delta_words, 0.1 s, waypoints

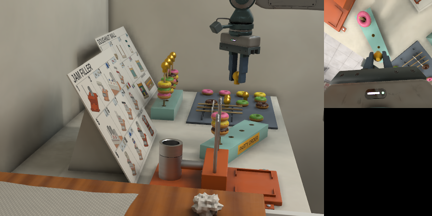R 218 280 1347, 0 100 1, -61 -1 79, 25. Base. Camera 485, 1 27 96, 100 -2 0

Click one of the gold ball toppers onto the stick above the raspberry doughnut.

R left 26 up 9 near 59 ccw 3 close 25 B500500500
